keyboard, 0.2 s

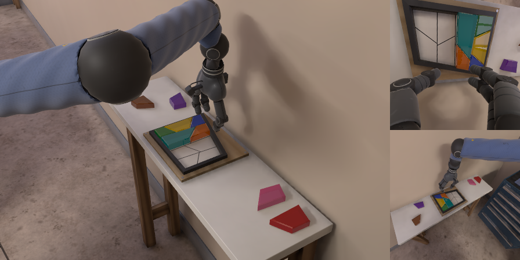R 23 720 1087, -5 98 21, -47 -21 86, 64, tips 0 -44 176, 15 43 178, -15 42 178. Base. Camera 820, -2 58 82, 100 3 0

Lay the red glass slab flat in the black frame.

> d22 r3 s43 k4 l6 z2
